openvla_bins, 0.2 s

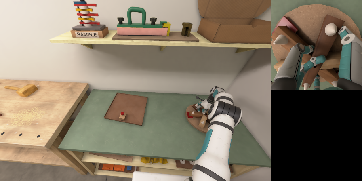R 597 200 975, -5 76 65, 97 19 -15, 144, tips 0 -22 147, 84 -24 145, 74 101 122, -53 76 144, 14 4 120. Base. Camera 831, 0 -76 -65

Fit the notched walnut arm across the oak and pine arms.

128 128 128 128 128 128 209 128 121 130 129 129 128 128 128 128 129 128 128 128 128 128 128 128 128
